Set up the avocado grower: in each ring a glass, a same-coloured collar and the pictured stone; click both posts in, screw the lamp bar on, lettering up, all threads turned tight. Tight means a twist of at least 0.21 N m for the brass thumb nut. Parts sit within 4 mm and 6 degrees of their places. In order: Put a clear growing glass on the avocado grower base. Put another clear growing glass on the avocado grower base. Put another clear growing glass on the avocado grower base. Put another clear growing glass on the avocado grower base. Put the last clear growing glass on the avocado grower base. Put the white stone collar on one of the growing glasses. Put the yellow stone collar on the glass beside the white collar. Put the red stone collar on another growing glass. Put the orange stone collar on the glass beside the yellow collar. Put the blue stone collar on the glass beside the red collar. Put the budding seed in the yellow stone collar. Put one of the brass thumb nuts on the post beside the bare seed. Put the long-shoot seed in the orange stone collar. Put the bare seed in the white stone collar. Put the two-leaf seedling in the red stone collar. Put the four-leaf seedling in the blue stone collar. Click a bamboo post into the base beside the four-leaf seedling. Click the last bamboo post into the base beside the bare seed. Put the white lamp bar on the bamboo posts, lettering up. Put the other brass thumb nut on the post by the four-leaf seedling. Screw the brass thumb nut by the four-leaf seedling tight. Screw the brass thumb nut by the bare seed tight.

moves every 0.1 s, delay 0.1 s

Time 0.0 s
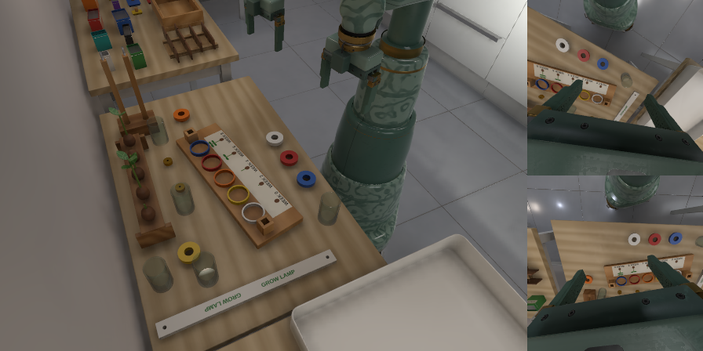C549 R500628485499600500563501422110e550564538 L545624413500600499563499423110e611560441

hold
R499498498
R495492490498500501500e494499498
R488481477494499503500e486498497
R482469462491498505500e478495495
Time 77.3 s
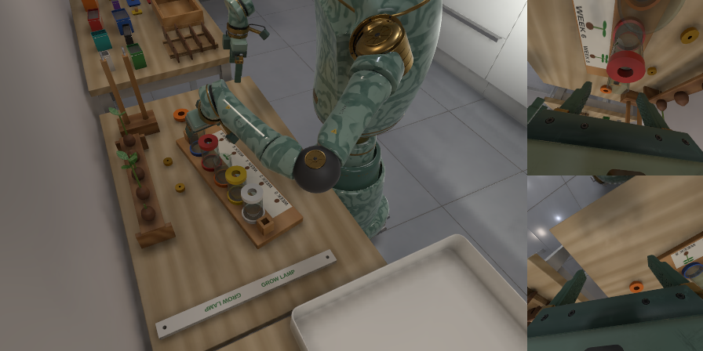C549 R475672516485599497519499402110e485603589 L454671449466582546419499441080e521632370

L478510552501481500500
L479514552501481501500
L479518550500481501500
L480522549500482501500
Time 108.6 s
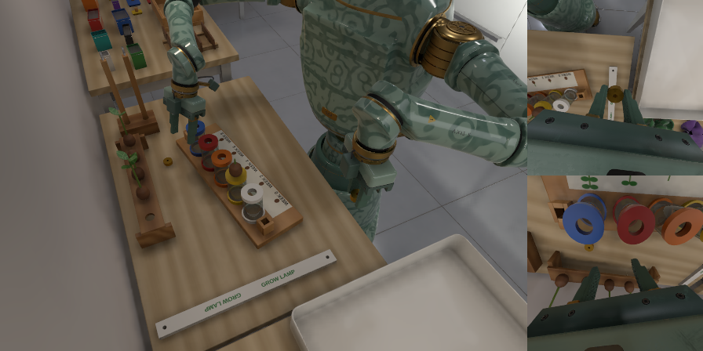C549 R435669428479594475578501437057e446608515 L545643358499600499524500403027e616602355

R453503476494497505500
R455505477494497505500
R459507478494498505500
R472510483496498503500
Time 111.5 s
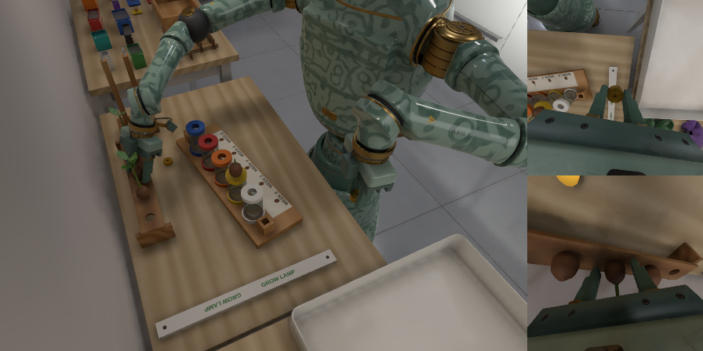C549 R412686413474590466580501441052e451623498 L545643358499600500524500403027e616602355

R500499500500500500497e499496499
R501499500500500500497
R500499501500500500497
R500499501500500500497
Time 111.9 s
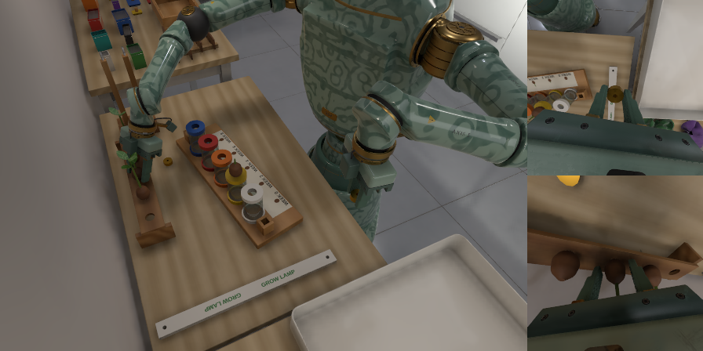C549 R412686413474590466580501441046e451622498 L545643358499600500524500403027e616603355

R500500500500500500497
R501500500500500500497
R501499500499500500497
R500499501499500500497
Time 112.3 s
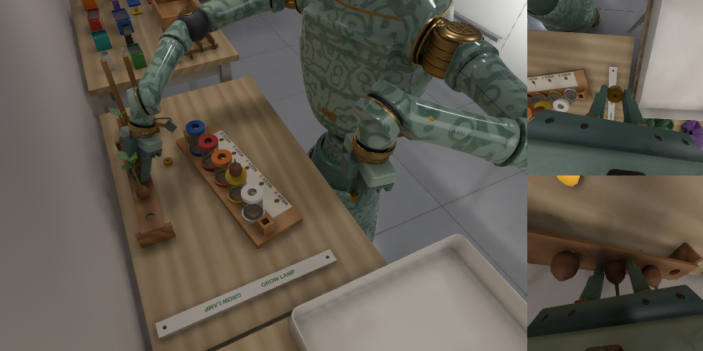C549 R412686413474590466580501441040e451622498 L545643358499600500524500403027e616603355

R500499501500500500497
R500500500500500500497
R500499500500500500497
R500499501500500500497
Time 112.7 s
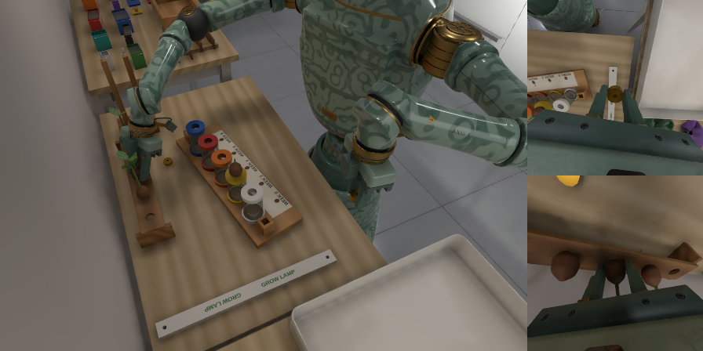C549 R411686413474590465580500441036e451622498 L545643358499600500524500403027e616603355

hold
R501499500500500500497
R501498500500500500497
R500490500500500500497
R500480500
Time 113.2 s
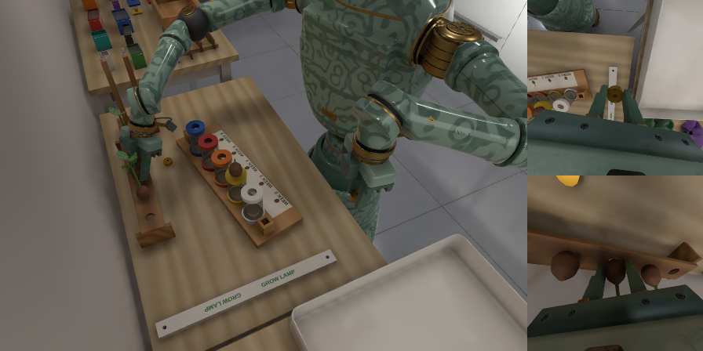C549 R411685413474590466580500441035e450621498 L545643358499600500524500403027e616603355

R502470501
R506464501500501500500
R522467502500503500500
R539475504500505500500
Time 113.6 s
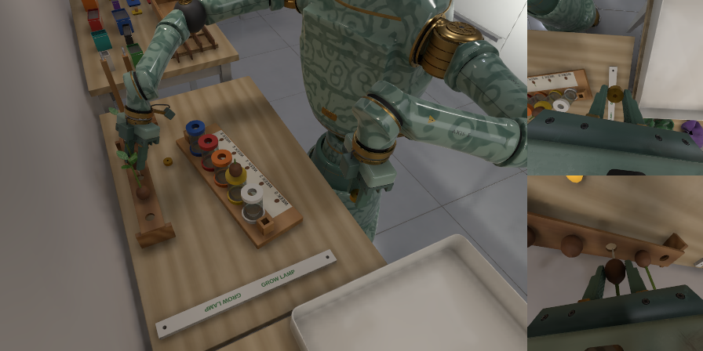C549 R417671413473590466579500438035e448615501 L545643358499600500524500403027e616603355

R550482506500506500500
R554485507500507500500e498483505
R555487506500507499500e500482499
R555487506501507499500
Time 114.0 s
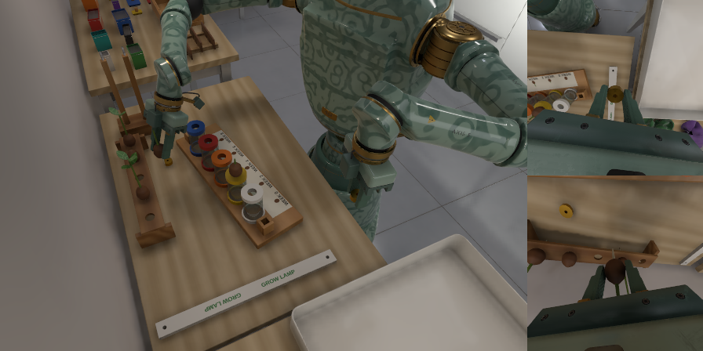C549 R436665415470590468573500432035e447608505 L545643358499600500524500403027e616602355

R555488507501507499500
R555488506500507500500
R554489506500507499500
R550490506501506499500
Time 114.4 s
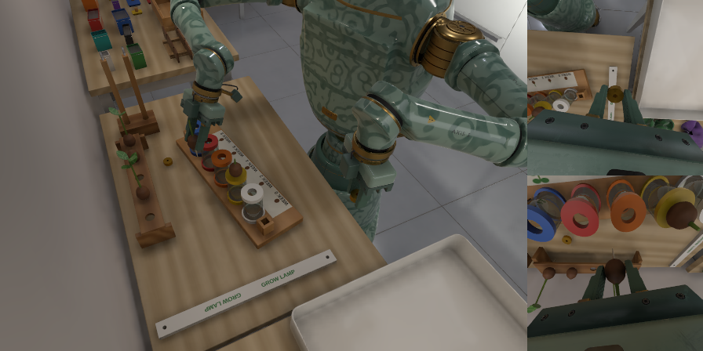C549 R459660418467590471566500425035e449601500 L545643358500600500524500403027e616602355

R536499504501505499500
R521507502
R509508501
hold
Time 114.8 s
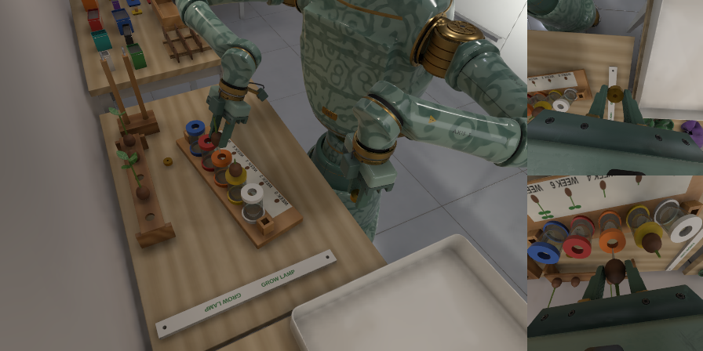C549 R469661419466590473562500422035e451599494 L545643358499600500524500403027e616602355

R502500501500500500500
hold
hold
hold
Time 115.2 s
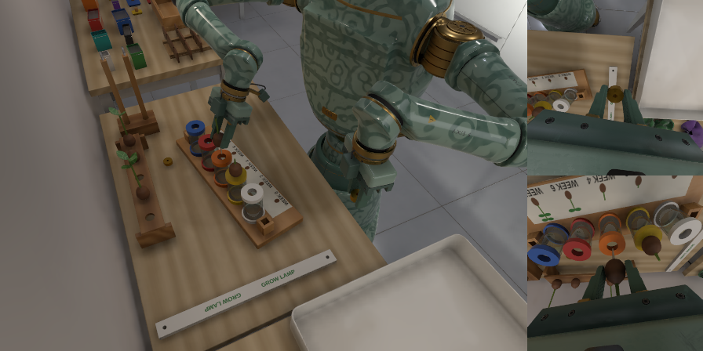C549 R469661419466590473562500422035e451599494 L545643358499600500524500403027e616602355

hold
R500499500
hold
R500499501
R500499501
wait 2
R500508500
R501516500
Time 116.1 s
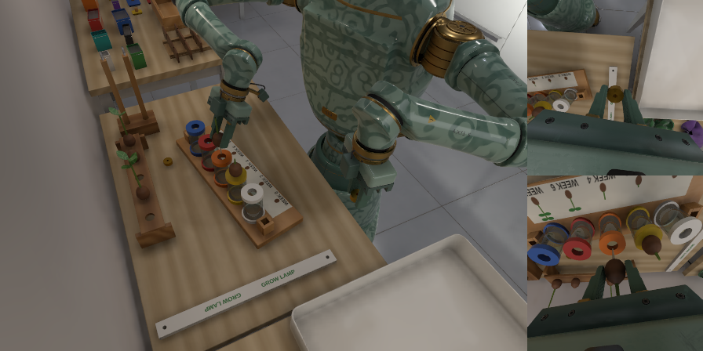C549 R469661419466590473562500422035e451600494 L545643358499600500524500403027e616602355

R501522501
R501523501
R500518501
R500512500
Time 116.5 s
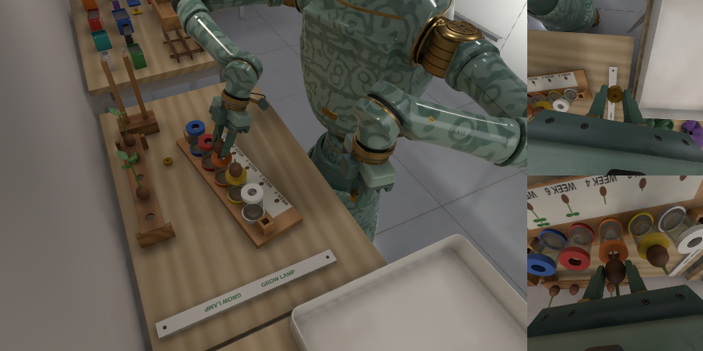C549 R469671419466590473562500422035e451605493 L545643358499600500524500403027e616602355

R500506500
R501504501500500500511
hold
hold
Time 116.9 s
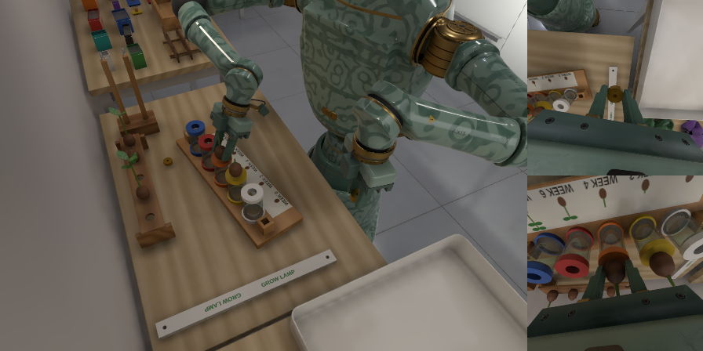C549 R469673419466590473562500422046e451607493 L545643358499600499524500403027e616602355

hold
R500499500
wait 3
R503492503
R505483505500500500510
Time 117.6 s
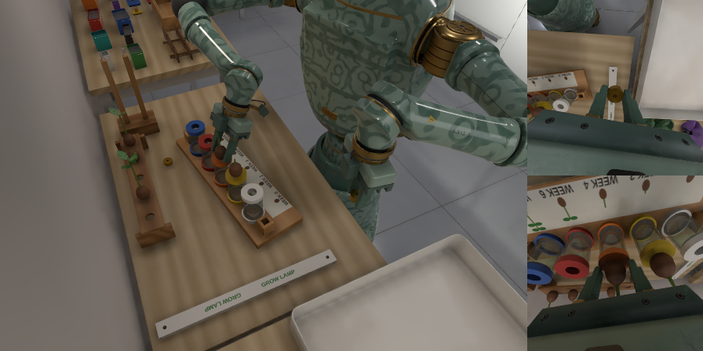C549 R469673419466590473562500422046e451606493 L545643358499600500524500403027e616602355

R507473507500501500500
R504469507500503500500
R485475500500508500500
R463485492500514500500
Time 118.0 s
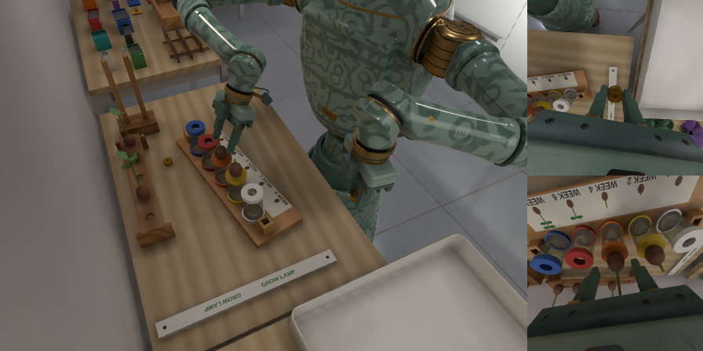C549 R471662421465590474560499420056e451598495 L545643358499600500524500403027e616602355

R450494489500517500500
R447498491500518500500
R449501497500518500500
R449504501500519501500
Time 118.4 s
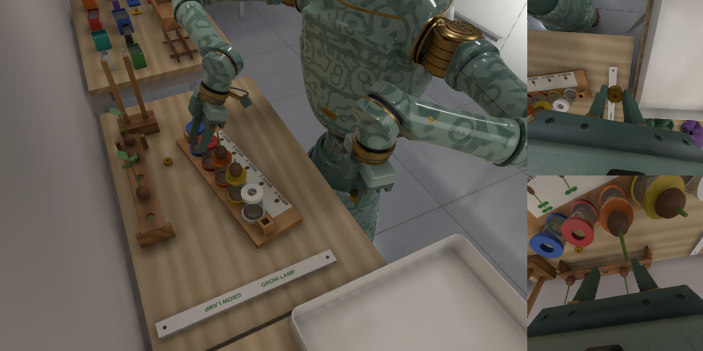C549 R451660417461590483539499408056e451598495 L545643358499600499524500403027e616602355

R449508506500518501500
R450511511500518501500
R451514516500518501500
R453517519500518501500
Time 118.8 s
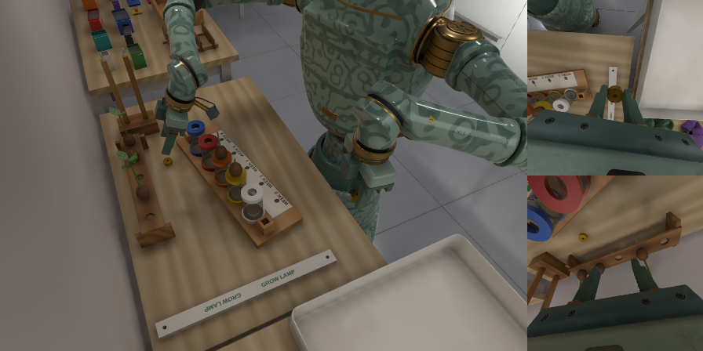C549 R430663420458590494513500401056e450602495 L545643358499600499524500403027e616602355

R457519522500517501500
R462519521500514500500
R473518515500509500500
R484515508499504501500
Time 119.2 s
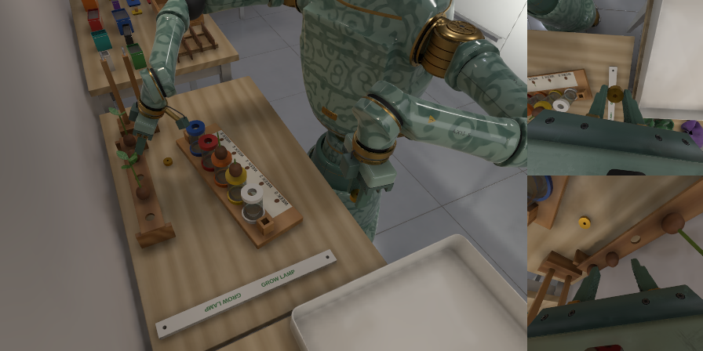C549 R412671429458591504491500400056e450607496 L545643358499600499524500403027e616602355

R494509503
R499503501
R500499500500500500500
hold
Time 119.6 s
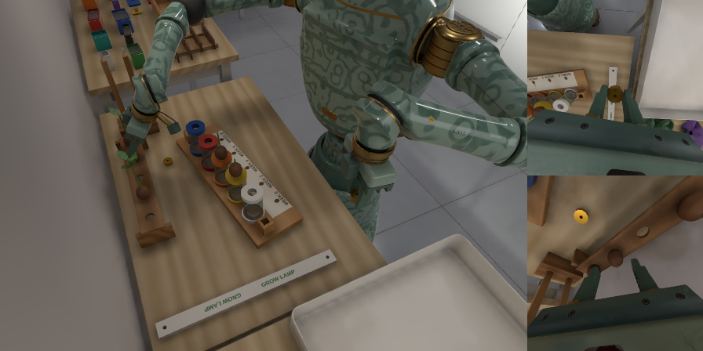C549 R409674430457590504489499401056e450609496 L545643358499600499524500403027e616602355

hold
R497508501
R493517501
R490524501
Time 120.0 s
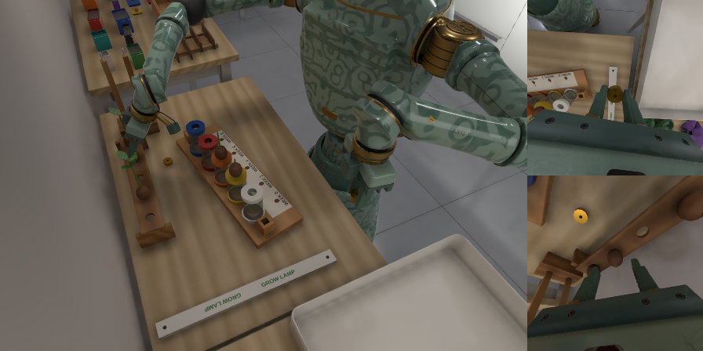C549 R409677430457590504489499401056e450611495 L545643358499600499524500403027e616602355

R489525501
R492519502
R495511501
R498504501
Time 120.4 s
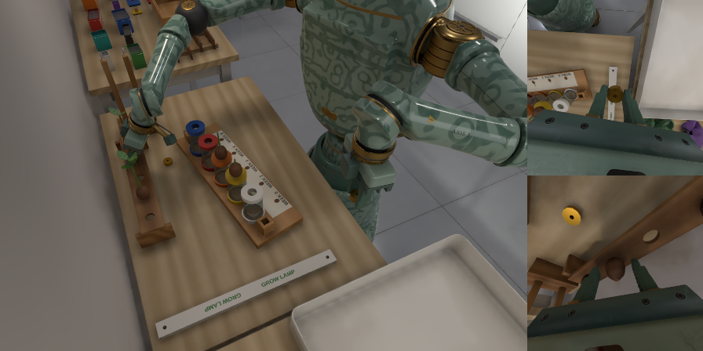C549 R405686430457590504489499401056e452616493 L545643358499600500524500403027e616602355

hold
hold
R500499501500500500497
hold
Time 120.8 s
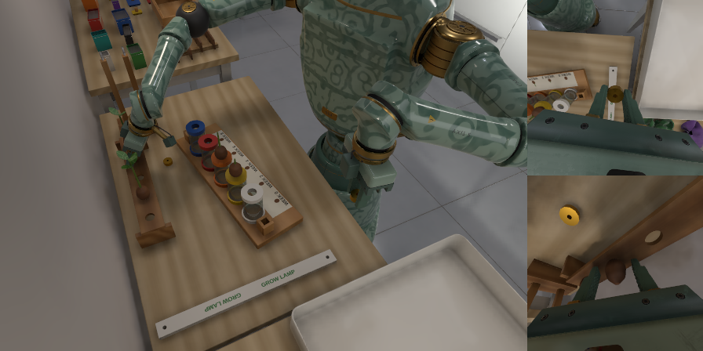C549 R404686430457590504489499401053e452617493 L545643358499600500524500403027e616602355

R500499500500500500497
hold
R500499500500500500497
hold
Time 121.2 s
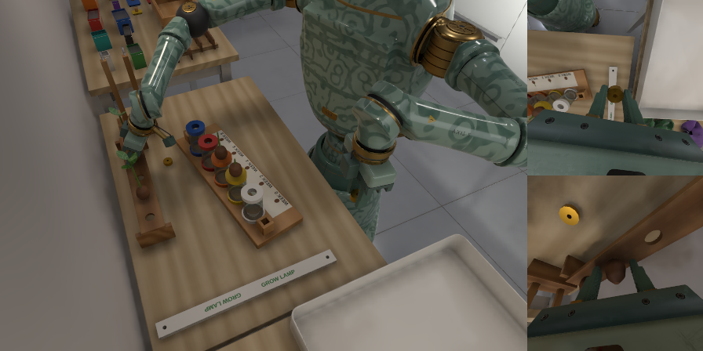C549 R404686430457590504489499401047e452617493 L545643358499600500524500403027e616602355

R501500501500500500497
hold
R500500500500500500497
R500499500
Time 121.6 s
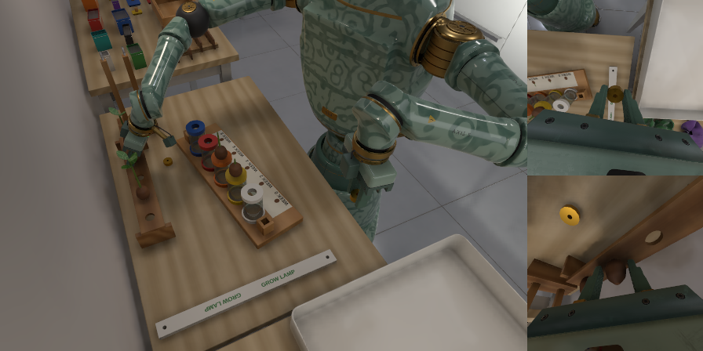C549 R404686430457590504489499401041e452617493 L545643358499600500524500403027e616602355

R501499500500500500497
hold
R500499501500500500497
hold
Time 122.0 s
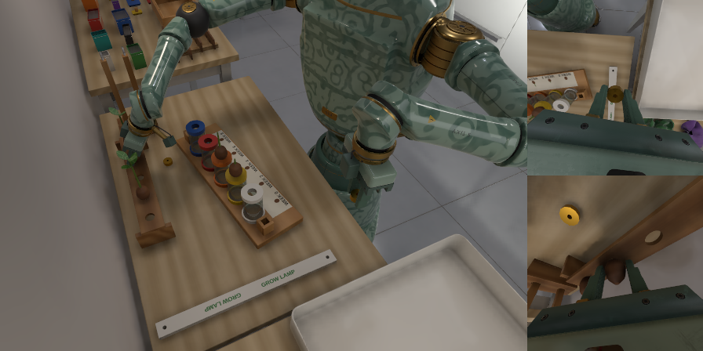C549 R404686430457590504489500401036e452617493 L545643358499600500524500403027e616602355

R500499501500500500497
hold
R500498500500500501497
R501491500500500501497
R503482499
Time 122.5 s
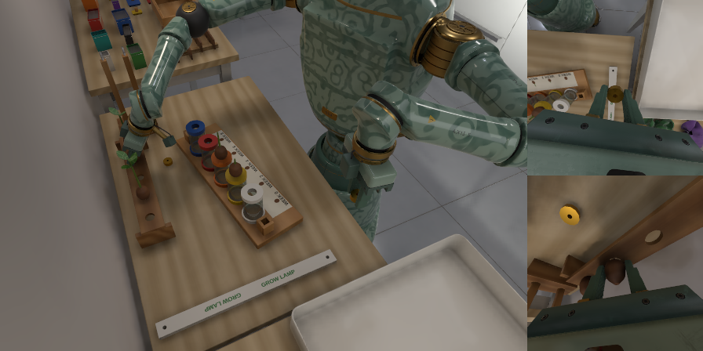C549 R404686430457590504489500401035e452616493 L545643358499600500524500403027e616602355

R514474494500497500497e496482503
R527471487500493499500
R537470482500490500500
R541472480500488500500
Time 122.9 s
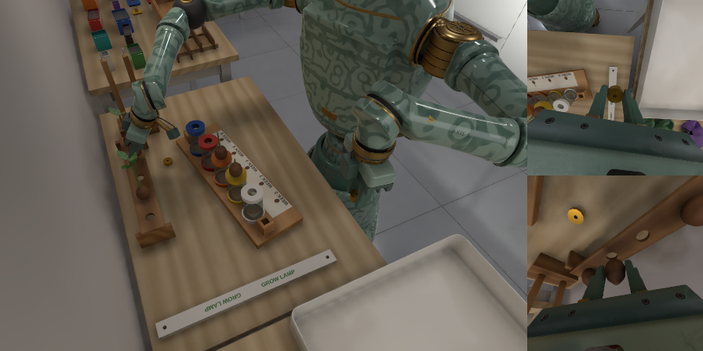C549 R411675427457590501495499400035e450608495 L545643358499600500524500403027e616603355

R544475479500488500500
R545476478500488499500
R546478478500488499500
R547480478500487500500
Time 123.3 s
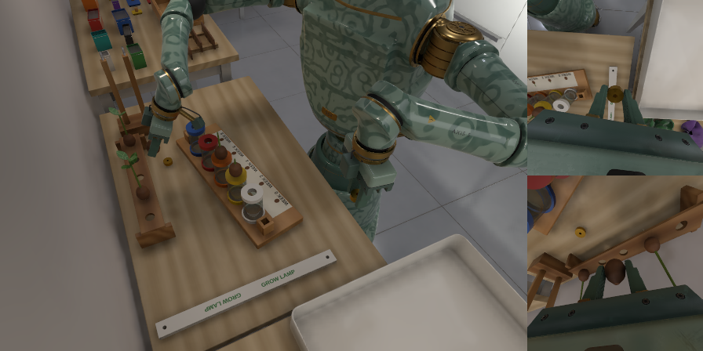C549 R430665417457590494513499401035e452602492 L545643358499600500524500403027e616603355

R548484477500487500500
R549489477501487500500
R549493476500488500500
R549497477500488499500
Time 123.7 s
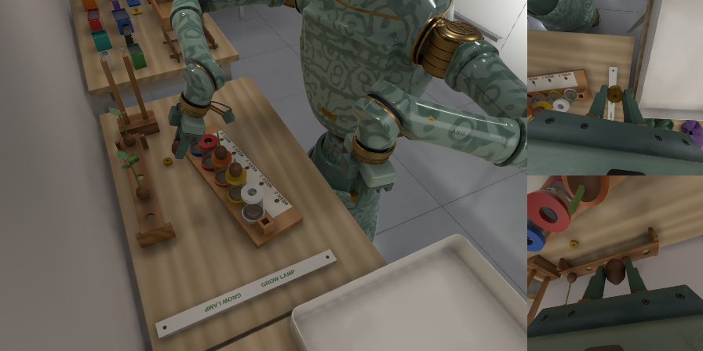C549 R450659408458590486531500405035e456599483 L545643358500600499524500403027e616603355

R549502477500487499500
R549506477500487500500
R549509477500488500500
R548511477500489500500
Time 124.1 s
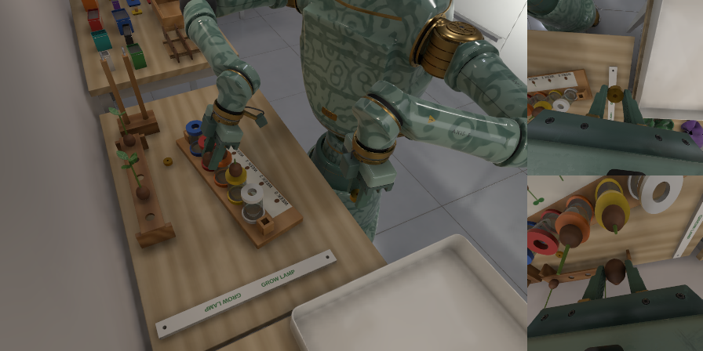C549 R473661396462590479550500413035e463600473 L545643358500600499524500403027e616603355

R546512478500489500500
R542512481499489500500
R529513488499493499500
R515514494500496499500
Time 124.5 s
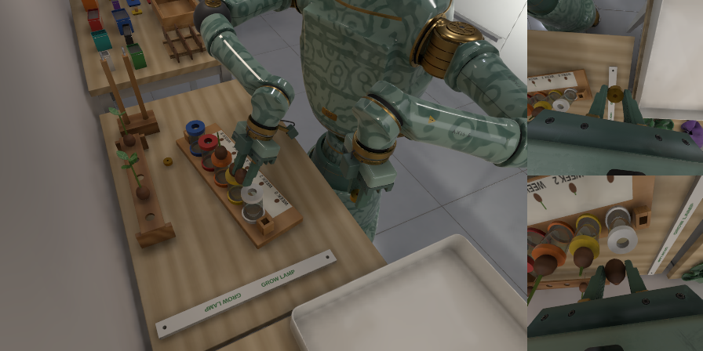C549 R489666389465590474561500421035e471605464 L545643358499600499524500403027e616602355

R505509498
hold
R500500501
hold
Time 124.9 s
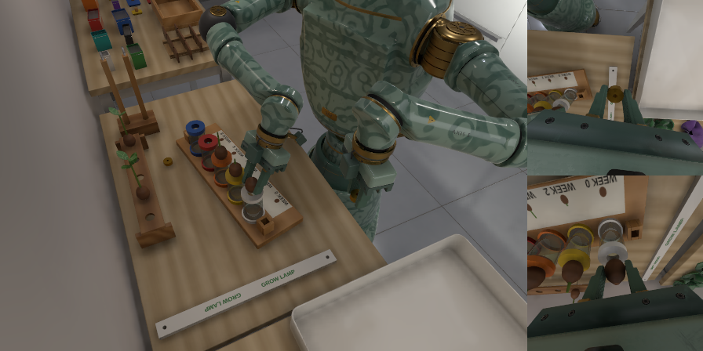C549 R491669388467590473562500422035e472607463 L545643358499600500524500403027e616603355

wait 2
R500504500
R500508501
R500508501
R500505501
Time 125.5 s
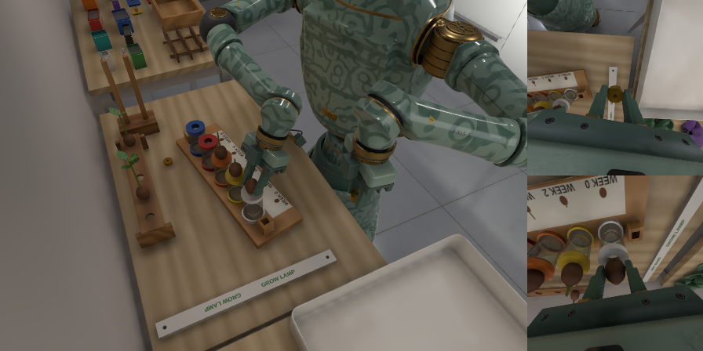C549 R491672388466590473562500422035e472608463 L545643358499600500524500403027e616603355

R500503500
R500502500500500500511
hold
hold
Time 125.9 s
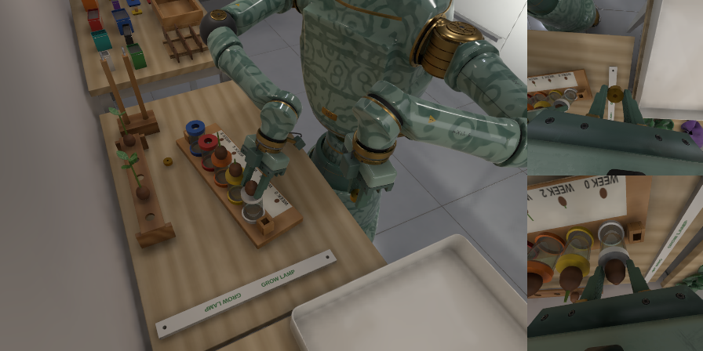C549 R490673388466590473562500422046e472609463 L545643358499600499524500403027e616603355

hold
R504491503e500490500
R506481506499500500510
R506470507499500501500
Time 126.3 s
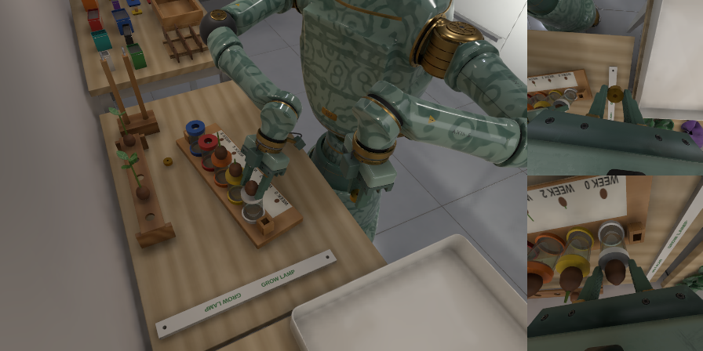C549 R491671388467590473562500422056e472606463 L545643358499600500524500403027e616602355

R499466507
R478473505499500503500
R456486504497500504500
R445497511496500505500
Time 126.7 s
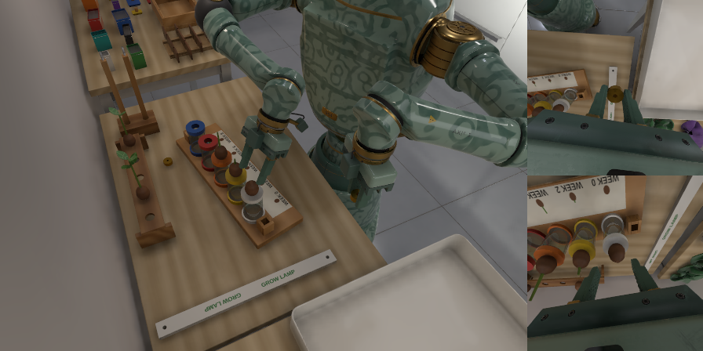C549 R486659391464589471562500422056e467599469 L545643358499600500524500403027e616602355

R445502521496500505500
R451505529496500505500
R454507534496500505500
R456509537496500505500
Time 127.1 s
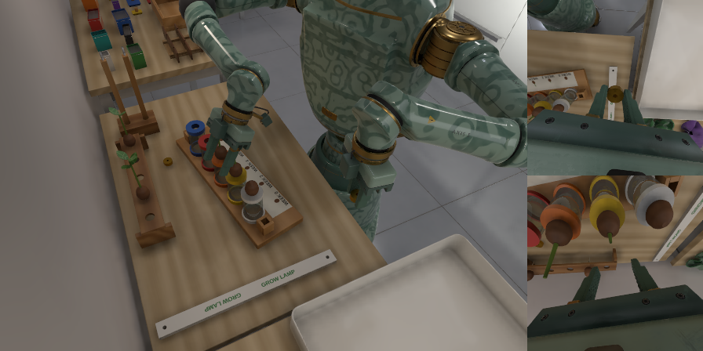C549 R464660400458584466562500422056e455602485 L545643358499600500524500403027e616602355

R458510539496500505500
R459510539496501505500
R459510539497501505500
R459510539497500505500e490508549
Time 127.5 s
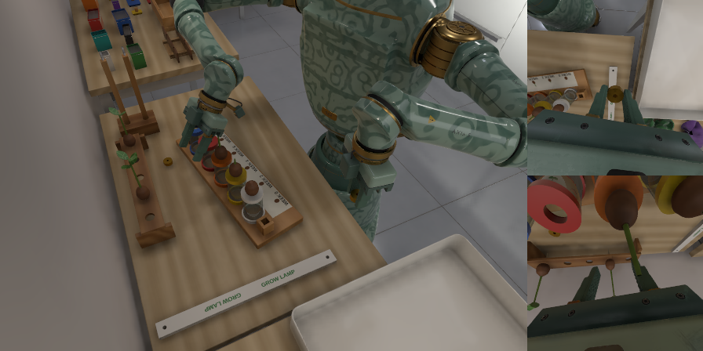C549 R444665418451578461562500422056e447607506 L545643358499600500524500403027e616602355

R459511540496500505500e493508551
R459510540496500505500e496508552
R459510540496500505500e500508549
R459509539496500505500e503506546
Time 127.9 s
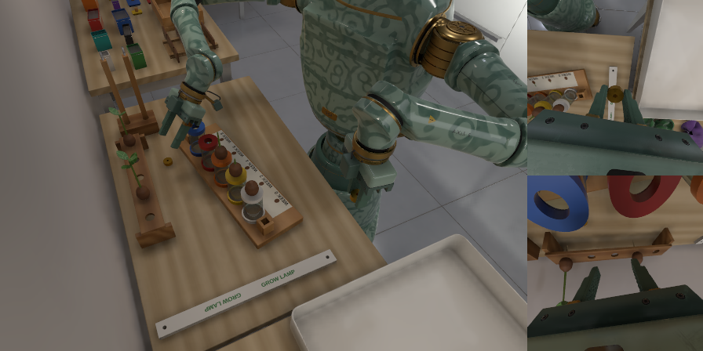C549 R427670434446572457563500422056e445610527 L545643358499600500524500403027e616603355

R459509539496500505500
R460510538496500505500
R462509535497501505500
R470510522498501503500
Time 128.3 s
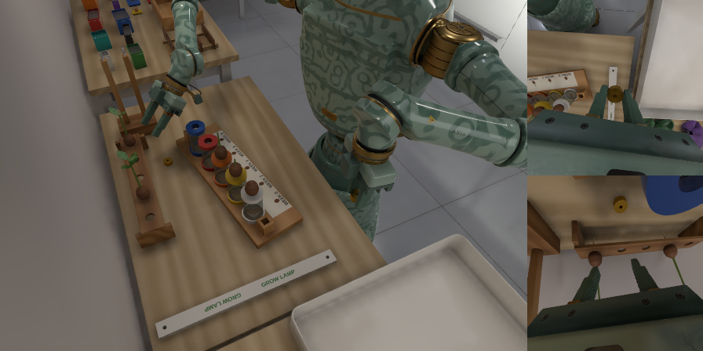C549 R412673448442567453563500422056e448613544 L545643358499600500524500403027e616603355

R480510508
R491507500499500501500
hold
hold
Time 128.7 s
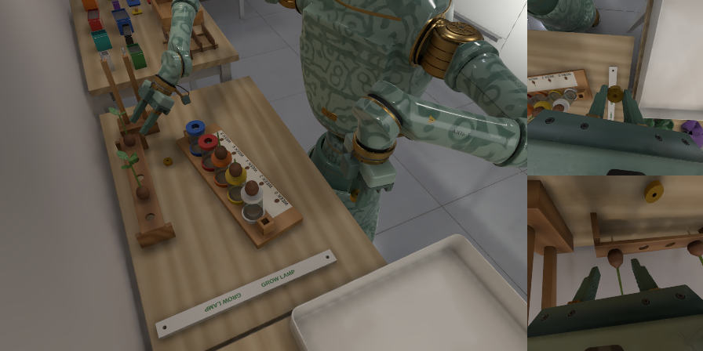C549 R405677452440564452562500422056e449614544 L545643358499600500524500403027e616603354

hold
R495506496
R489512491
R485517488e496504480
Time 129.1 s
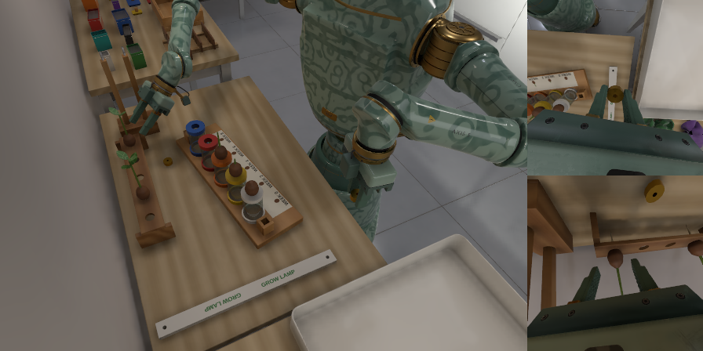C549 R403680450440564453562500422056e448616542 L545643358499600499524500403027e616603355

R484517487
R488513490
R493508494
hold
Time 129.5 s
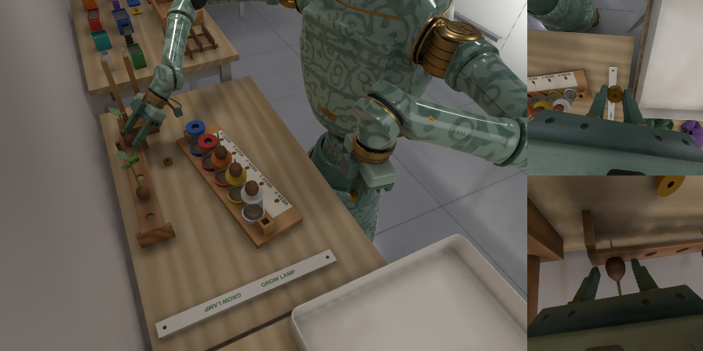C549 R398685446440565453562500422056e447617535 L545643358499600499524500403027e616602355

hold
hold
R500500501500500500497
hold
